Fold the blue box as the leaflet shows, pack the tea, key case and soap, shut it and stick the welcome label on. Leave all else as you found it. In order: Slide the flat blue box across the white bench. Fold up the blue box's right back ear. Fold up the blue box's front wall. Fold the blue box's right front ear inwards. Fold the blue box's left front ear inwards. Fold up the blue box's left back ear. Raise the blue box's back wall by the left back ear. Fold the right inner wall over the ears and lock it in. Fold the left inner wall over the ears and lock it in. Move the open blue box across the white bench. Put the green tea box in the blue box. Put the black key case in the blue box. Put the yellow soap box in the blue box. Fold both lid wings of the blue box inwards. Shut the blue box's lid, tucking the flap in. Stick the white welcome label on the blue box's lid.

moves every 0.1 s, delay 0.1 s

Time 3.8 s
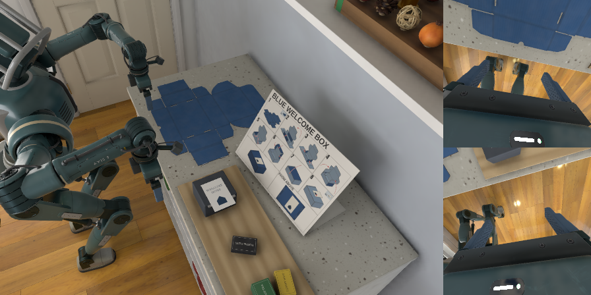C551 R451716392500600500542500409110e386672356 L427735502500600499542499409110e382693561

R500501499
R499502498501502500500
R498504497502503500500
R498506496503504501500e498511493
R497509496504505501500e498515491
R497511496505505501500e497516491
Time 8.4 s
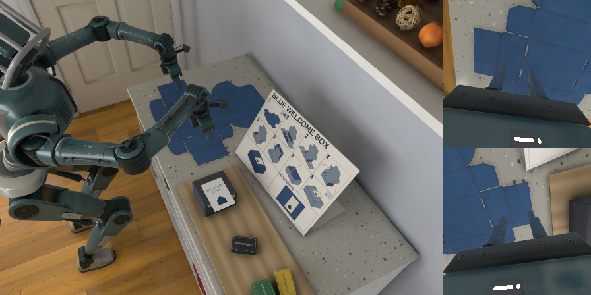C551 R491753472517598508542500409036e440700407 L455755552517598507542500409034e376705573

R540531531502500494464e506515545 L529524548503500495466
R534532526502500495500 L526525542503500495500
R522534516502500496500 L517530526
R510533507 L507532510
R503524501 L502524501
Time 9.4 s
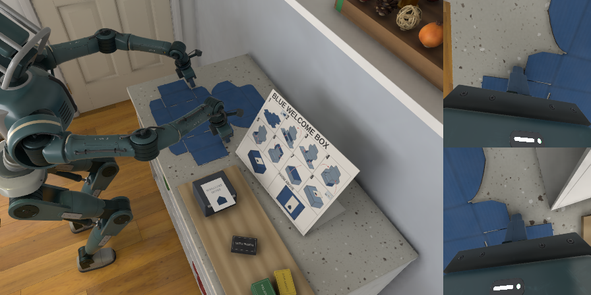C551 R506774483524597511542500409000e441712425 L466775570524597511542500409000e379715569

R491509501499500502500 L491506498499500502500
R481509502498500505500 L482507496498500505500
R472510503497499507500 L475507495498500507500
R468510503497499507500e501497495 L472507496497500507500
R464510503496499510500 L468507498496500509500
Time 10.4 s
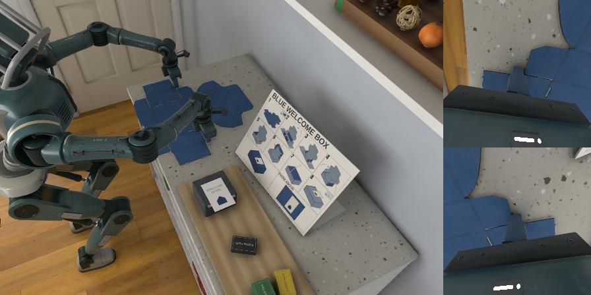C551 R483775484505600502541499409000e441710421 L443775569505600502542499409000e367714582

R483510499498500506500 L483507506498500506500
R496509496499499504500 L492506512
R504508492 L497506517
R508508489 L498505519
R509508489 L499505513
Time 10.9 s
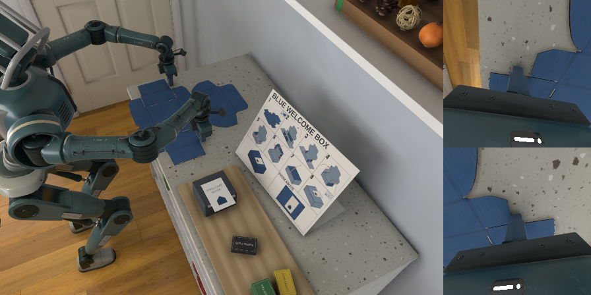C551 R481775484500600501542501409000e441710421 L439775574501600500542499409000e365715584

hold
hold
hold
R506495497499500499540 L503492500500500500540
R508484498499500500540e500489502 L505481497500500500540e501496499
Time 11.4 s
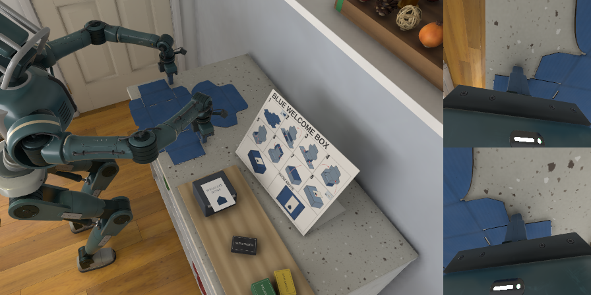C551 R482775483499600501542501409000e441711421 L439775575500600499542499409000e365715584

R508478497500500500540 L505480484500500500540e505489496
R509482490499500499540 L501489474500500500540e507490495
R511489485499500499540 L501495469501500500540e505496495
R512493484499500499540 L500499469500500500540
R512495483498500500540 L499500469500500500540
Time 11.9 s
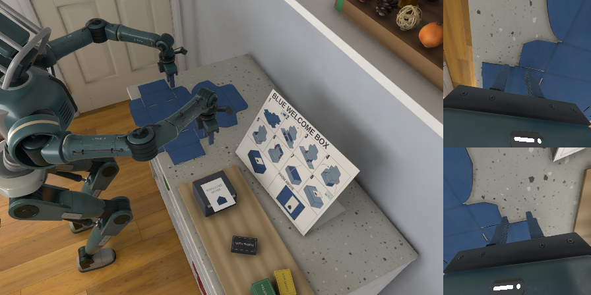C551 R488766477500600500542499409047e441706419 L441769562501600500542499409043e368711581

R511494484498500500540 L500499469500500500540
R507496490499500499540 L500500471500500501540
R502499496500500499540 L500503473500500501540
R500501500500500500537 L499511482500500500540
L500516492
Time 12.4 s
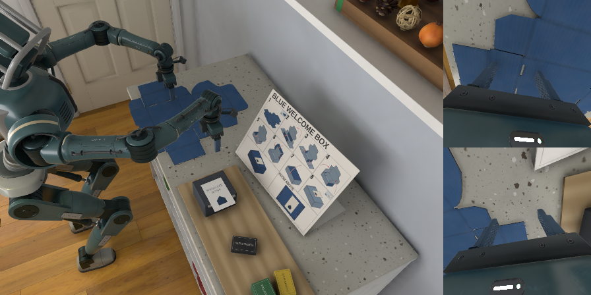C551 R491765472501600498542498409087e441705418 L441769548500600500542500409084e372711578

L500515499
L500511500
L500509500
R500500500 L500509501
L500509501
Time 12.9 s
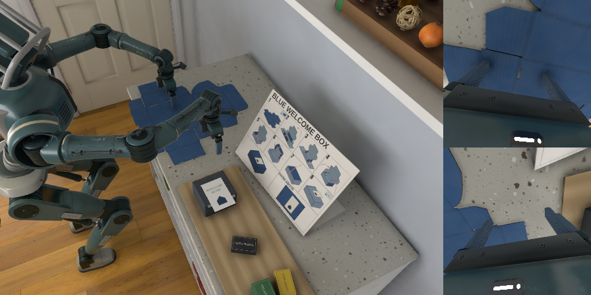C551 R491765472501600498542498409110e441705418 L441775547501600499542499409110e372714577

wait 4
R502501501
hold
hold
hold
R501513498 L499510501
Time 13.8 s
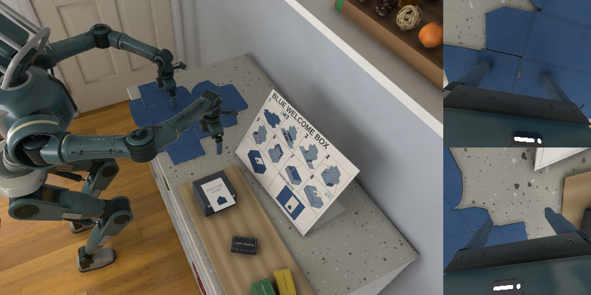C551 R491765472501600498542498409110e441705418 L441775547501600499542499409110e372715577

R502524497 L499511501
R502524498 L499512501
R501516501
R501512501 L498513501
R501509502
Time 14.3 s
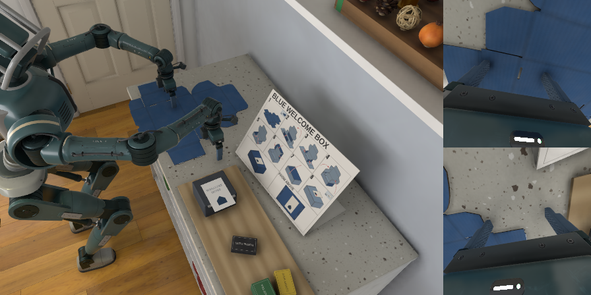C551 R491773472501600498542498409110e441710418 L441775547501600500542499409110e372715577

R499505505
R497504508
R496504510
R496503510
R498500507
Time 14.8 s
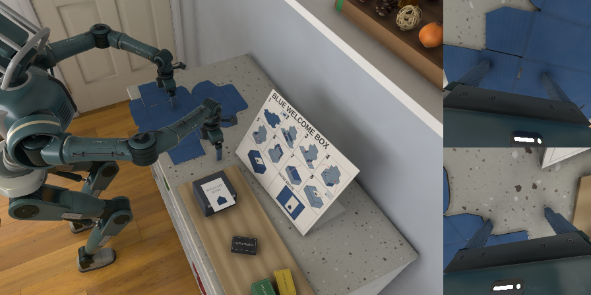C551 R491775473501600498542498409110e441711419 L441775547501600500542499409110e372715577

R499497504
R499492505
R498488506e499490501
R498486507
R497485509
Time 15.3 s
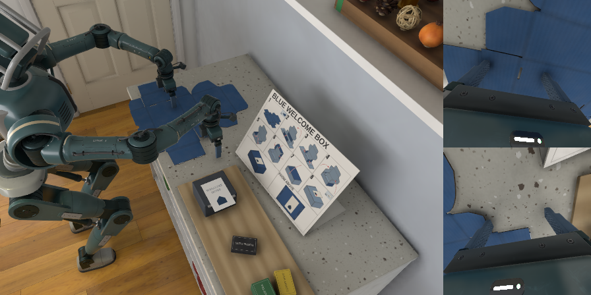C551 R490771475501600497542497409109e441707420 L441775547501600500542499409110e372714577

R496485511
R495485514
R493487519
R491491522
R489496527
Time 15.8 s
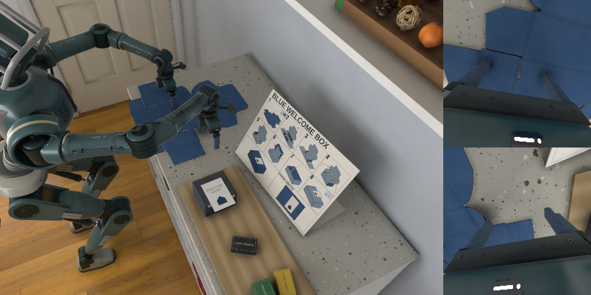C551 R488763478501600497542497409109e441704422 L441775547501600500542499409110e372714577

R488501530
R489502527
R490504525 L498513501
R490509523e498502518
R491513521e497503515
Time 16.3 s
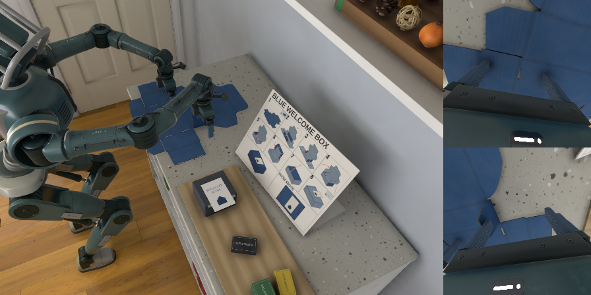C551 R482762493501600498542498409110e440705434 L441775547501600500542499409110e372714577

R493517517e498507514
R495521514e498510512
R497522509e498510507
R498520506
R499513503
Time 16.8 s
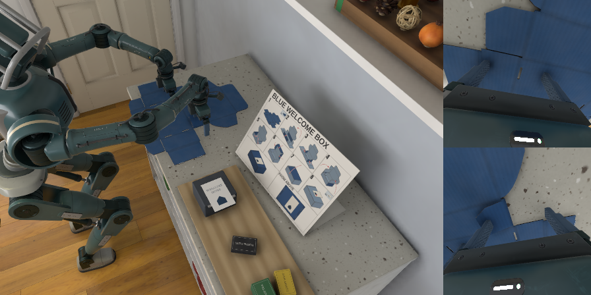C551 R478771500501600498542498409110e439708439 L441775547501600500542499409110e372714577

hold
hold
R493492497500500500500
R483480493501500499500
R471478489502500497500
